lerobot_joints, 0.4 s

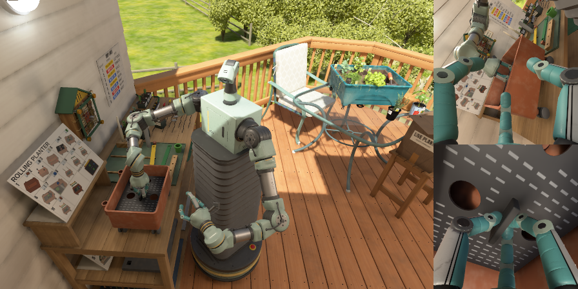R joints 75 29 -90 96 -136 101 78, 506 -123 955, 2 -1 -100, -75 67 -2, 4, tips 0 -14 146, 5 6 144, -6 6 143. L joints 17 44 -20 98 -72 92 130, 391 156 1076, -11 -99 0, -86 10 -50, 67, tips 0 42 146, 36 -21 147, -36 -21 146. Torso joints 488. Base. Camera 779 832 1999, -50 -61 -61, -78 62 1
{"right_j1.pos": 75.3, "right_j2.pos": 28.8, "right_j3.pos": -90.1, "right_j4.pos": 95.6, "right_j5.pos": -136.2, "right_j6.pos": 101.1, "right_j7.pos": 78.1, "right_grip.pos": 3, "right_thumb_x.pos": 0.0, "right_thumb_y.pos": -13.8, "right_thumb_z.pos": 145.8, "right_index_x.pos": 4.9, "right_index_y.pos": 6.1, "right_index_z.pos": 144.2, "right_middle_x.pos": -5.6, "right_middle_y.pos": 6.1, "right_middle_z.pos": 143.3, "left_j1.pos": 16.5, "left_j2.pos": 44.0, "left_j3.pos": -19.9, "left_j4.pos": 97.7, "left_j5.pos": -72.4, "left_j6.pos": 91.9, "left_j7.pos": 130.0, "left_grip.pos": 47, "left_thumb_x.pos": 0.0, "left_thumb_y.pos": 41.7, "left_thumb_z.pos": 146.3, "left_index_x.pos": 36.4, "left_index_y.pos": -21.1, "left_index_z.pos": 146.9, "left_middle_x.pos": -35.8, "left_middle_y.pos": -20.6, "left_middle_z.pos": 146.0, "t1.pos": 488.3, "forward.pos": 0.0, "left.pos": 0.0, "turn_left.pos": 0.0}

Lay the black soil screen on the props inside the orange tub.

{"right_j1.pos": 74.6, "right_j2.pos": 28.6, "right_j3.pos": -90.2, "right_j4.pos": 95.2, "right_j5.pos": -136.6, "right_j6.pos": 100.4, "right_j7.pos": 78.3, "right_grip.pos": 5, "right_thumb_x.pos": 0.0, "right_thumb_y.pos": -16.0, "right_thumb_z.pos": 145.9, "right_index_x.pos": 6.8, "right_index_y.pos": 7.3, "right_index_z.pos": 144.6, "right_middle_x.pos": -7.4, "right_middle_y.pos": 7.3, "right_middle_z.pos": 143.6, "left_j1.pos": 16.6, "left_j2.pos": 43.9, "left_j3.pos": -19.9, "left_j4.pos": 97.6, "left_j5.pos": -72.4, "left_j6.pos": 91.9, "left_j7.pos": 129.9, "left_grip.pos": 47, "left_thumb_x.pos": 0.0, "left_thumb_y.pos": 41.7, "left_thumb_z.pos": 146.3, "left_index_x.pos": 36.3, "left_index_y.pos": -21.0, "left_index_z.pos": 147.0, "left_middle_x.pos": -36.2, "left_middle_y.pos": -20.7, "left_middle_z.pos": 146.1, "t1.pos": 488.3, "forward.pos": 0.1, "left.pos": 0.1, "turn_left.pos": 0.0}
